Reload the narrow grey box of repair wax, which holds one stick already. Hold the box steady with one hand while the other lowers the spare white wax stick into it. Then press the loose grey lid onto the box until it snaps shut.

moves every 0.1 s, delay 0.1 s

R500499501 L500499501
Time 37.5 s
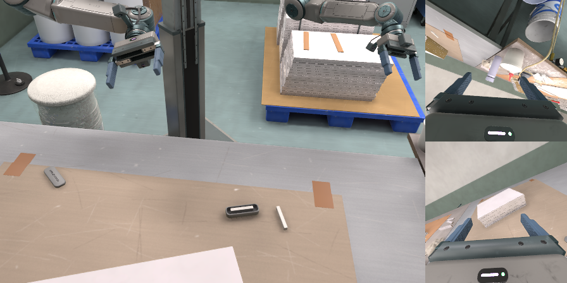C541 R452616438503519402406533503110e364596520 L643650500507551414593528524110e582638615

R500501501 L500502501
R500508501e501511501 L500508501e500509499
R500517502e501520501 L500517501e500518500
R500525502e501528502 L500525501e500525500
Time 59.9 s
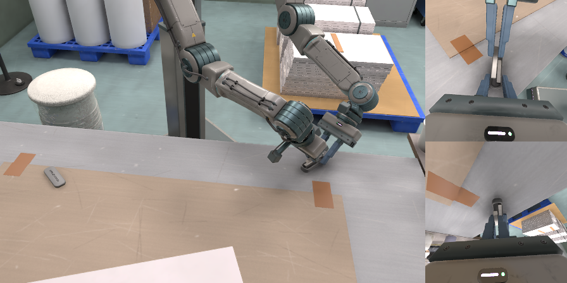C541 R567679441542585533438500578008e488635494 L573688447445570456437499578026e566627551

hold
hold
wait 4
R502501505499500503500
R504504508497500505500
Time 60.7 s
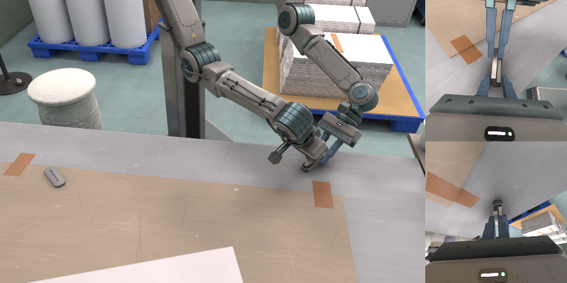C541 R567680441541585533437501578008e489635494 L573688447445570456437499578026e566626551

R504505508
R502504505
R501502502
hold
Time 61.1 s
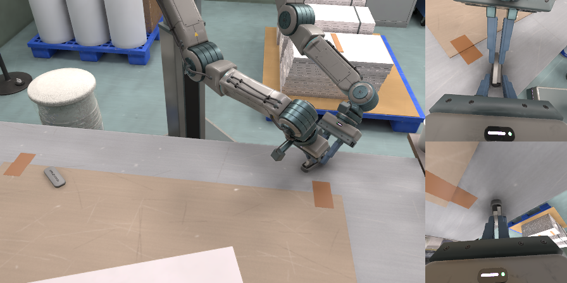C541 R569682443538587531437500578008e491636496 L573688447445570456437499578026e566626551

R501500499
R501499499
R501499499
R501499499
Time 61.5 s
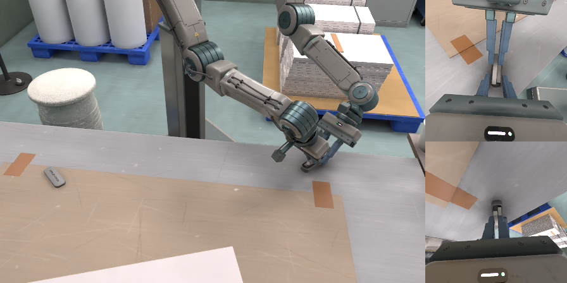C541 R569682442538587531437500578008e491635496 L573688447445570456437499578026e566627551

R501501500
R500503500
R500505501
R500506501
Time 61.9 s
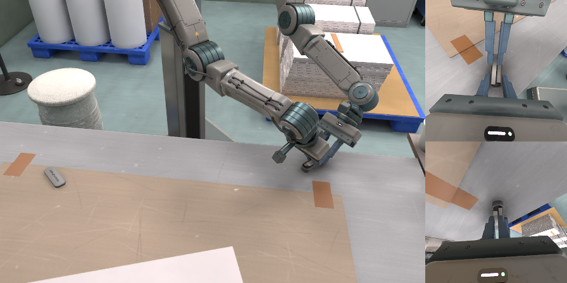C541 R569683442538587531437500578008e491635496 L574688447445570456437499578026e566626551

hold
hold
hold
R500498501500501500534
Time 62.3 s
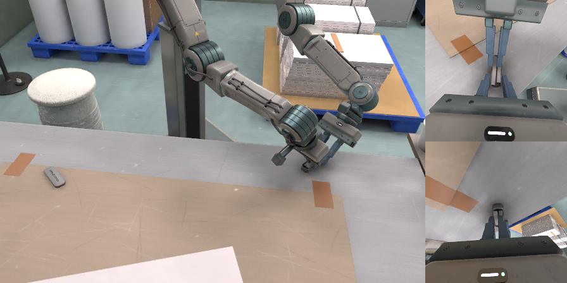C541 R569685442538587531437500578008e491635496 L574688447445570456437499578026e566626551

hold
hold
hold
R500498501
hold
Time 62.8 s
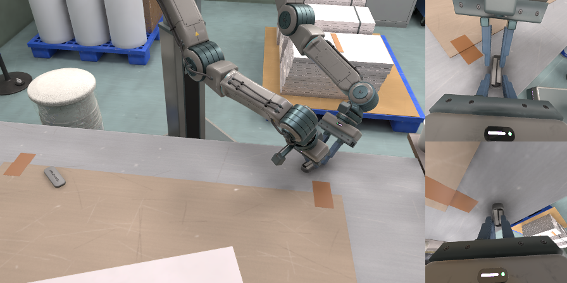C541 R569685442538587531438499578031e491635496 L574688447445570456437499578026e566626551

hold
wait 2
R498498501501500498500
R497499502503500496500
R496499502505500493500
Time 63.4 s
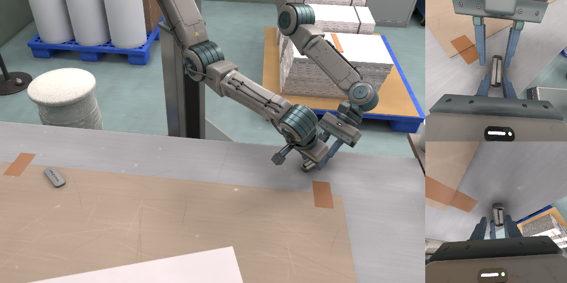C541 R569685442538587531438500578042e491635496 L573688447445570456437499578026e566627551

R496500503507500492500
R496501502507500491500
R496503502506500492500
R498505503504500494500
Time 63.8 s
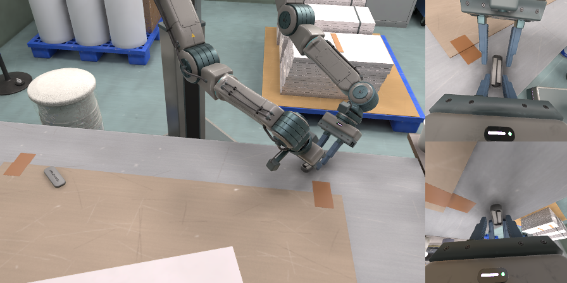C541 R568685442546581537438500578042e487636494 L573688447445570456437499578026e566627551

R499507503
R500507502501500499500
R500504501
R501501501
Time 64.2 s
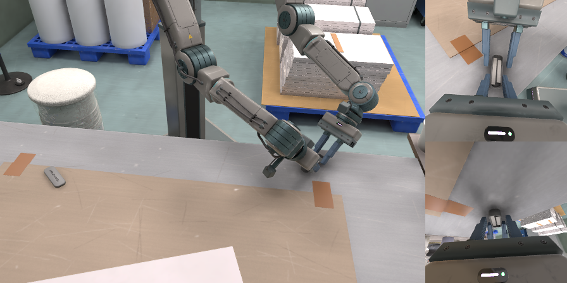C541 R567688443550577540438500578042e486636494 L573688447445570456437499578026e566627551

R500500501
hold
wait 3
R500498501500500500482 L500499501500500500511
hold
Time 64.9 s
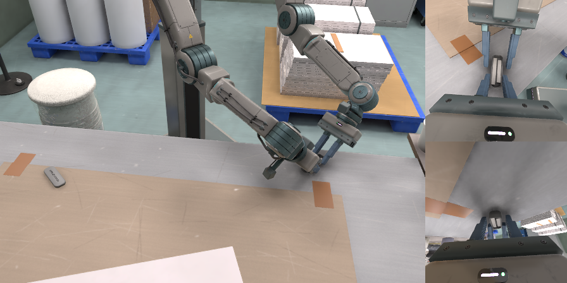C541 R568688443550577540438500578042e486636493 L573688447445570456437499578026e566627551

hold
R500499501
hold
hold
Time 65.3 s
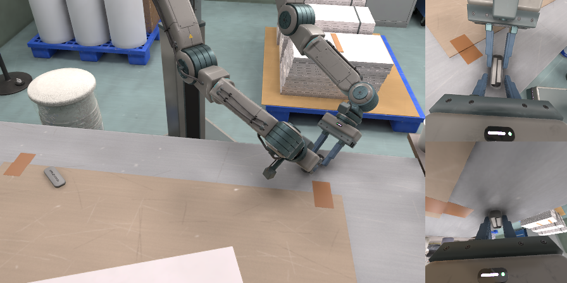C541 R568688443550577540438500578026e486636493 L573688447445571456437499578037e566626551

hold
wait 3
R495493498 L504494506
R489486494 L510489510
R481477486500503500500 L518483516
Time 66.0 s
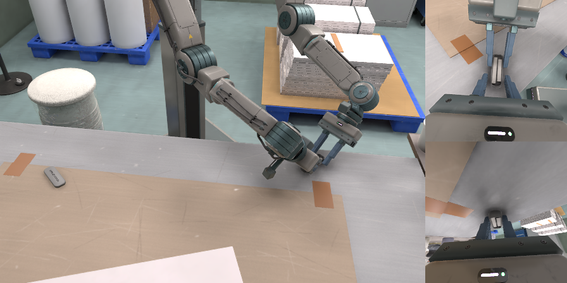C541 R567688442550577540438500578026e486636493 L574688448445571456437499578037e566627551

R474472481500506500500 L522478520
R466470474500509500500 L526475524
R459471468500511500500 L528474525
R454476464500513500500 L526477523500501500500
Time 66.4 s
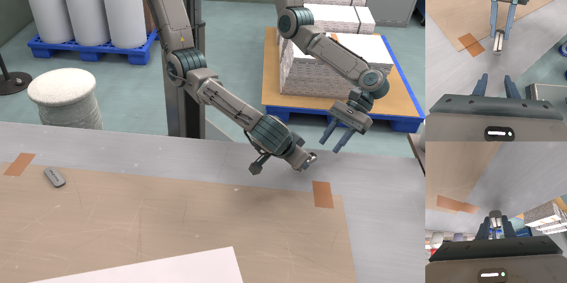C541 R559680436552577537442500582026e478637491 L581682454445571456437499578037e567631557

R451481462500513500500 L522481519
R450487461500513499500 L516485514
R449493461500513499500 L511489510
R449500461500513500500 L506493507
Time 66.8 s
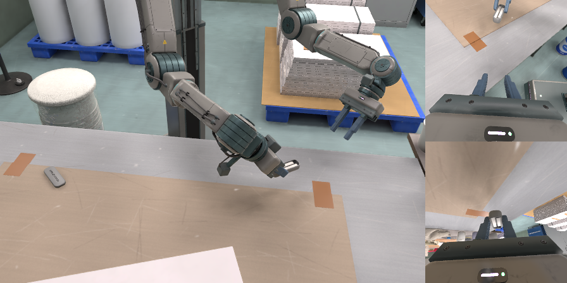C541 R540673421558577527458500591026e464637485 L590674461445571456438499578037e571634561

R449506462500513500500 L503495505
R452513464500513500500 L502497503
R456520467500513500500
R466525474500511500500
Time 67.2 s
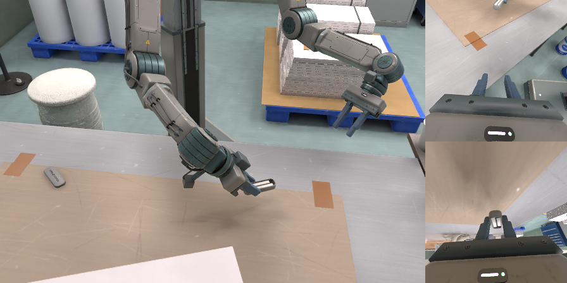C541 R522676407562577518473499596026e451634480 L591673462444571456438499578037e572634562

R475527482499509500500
R486523490499506500500
R492518496499504501500
R497511499 L500498502
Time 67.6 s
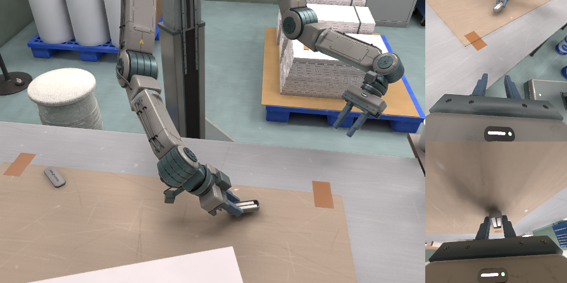C541 R514685400563576512483500598026e446633478 L591673462444571456438499578037e572634562

R499506501
hold
R500500501
hold
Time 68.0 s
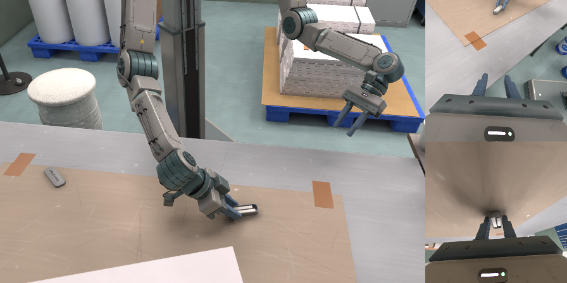C541 R514688400563577510484500599026e446633478 L591673462444571456438499578037e572634562

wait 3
L500499500
L501499500
hold
hold
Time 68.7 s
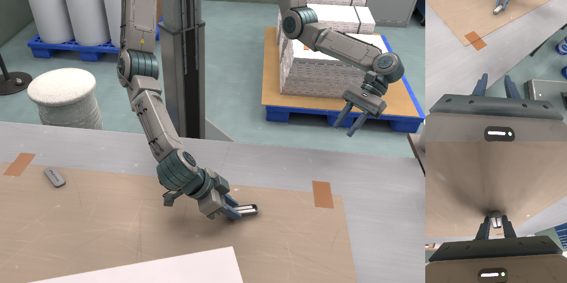C541 R514688400563577511484500599026e447633478 L591673462444571456438499578037e572634562

L500499501
hold
hold
R500500502500500500514
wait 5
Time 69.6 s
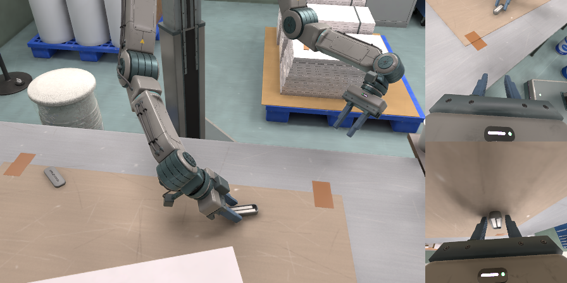C541 R514688400563577511484500599040e446633478 L591673462444571456438499578037e572634562

hold
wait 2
R500489501500500500540
R498479501500501501540
R492469503499501506540
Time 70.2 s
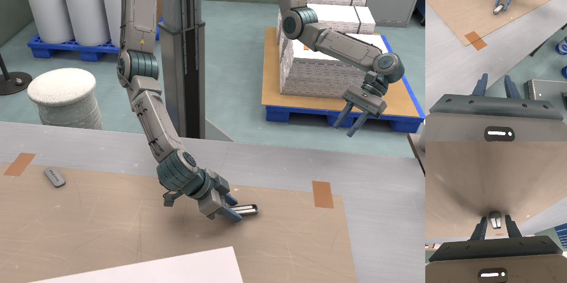C541 R514687400563577511484499599040e446633478 L591673462444571456438499578037e572634562

R484465506498501512540
R471465509497501517540
R458470512497501520530
R449476514496501522500
